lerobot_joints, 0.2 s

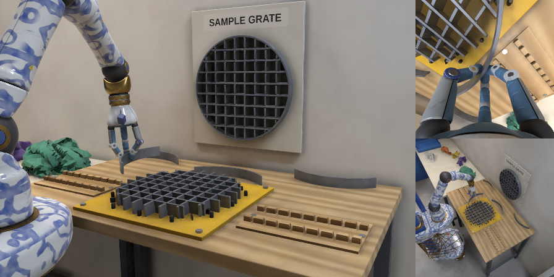R joints 9 25 23 107 -19 52 -79, 495 53 93, 1 -9 -100, -23 97 -9, 1, tips 0 -12 146, 5 3 145, -5 3 145. Torso joints 518. Base. Camera -370 -757 354, 84 52 -18, 52 -85 -2
{"j1.pos": 9.0, "j2.pos": 25.1, "j3.pos": 23.4, "j4.pos": 106.6, "j5.pos": -18.9, "j6.pos": 52.3, "j7.pos": -78.8, "grip.pos": 0, "thumb_x.pos": 0.0, "thumb_y.pos": -12.2, "thumb_z.pos": 145.6, "index_x.pos": 5.4, "index_y.pos": 3.4, "index_z.pos": 145.4, "middle_x.pos": -5.3, "middle_y.pos": 3.4, "middle_z.pos": 145.0, "t1.pos": 518.3, "forward.pos": 0.0, "left.pos": 0.0, "turn_left.pos": 0.0}

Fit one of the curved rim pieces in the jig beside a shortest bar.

{"j1.pos": 8.9, "j2.pos": 22.3, "j3.pos": 20.2, "j4.pos": 111.8, "j5.pos": -18.6, "j6.pos": 49.5, "j7.pos": -69.7, "grip.pos": 6, "thumb_x.pos": 0.0, "thumb_y.pos": 3.7, "thumb_z.pos": 136.0, "index_x.pos": -14.8, "index_y.pos": -8.3, "index_z.pos": 129.5, "middle_x.pos": 13.9, "middle_y.pos": -8.2, "middle_z.pos": 130.0, "t1.pos": 518.4, "forward.pos": 0.0, "left.pos": 0.1, "turn_left.pos": 0.0}
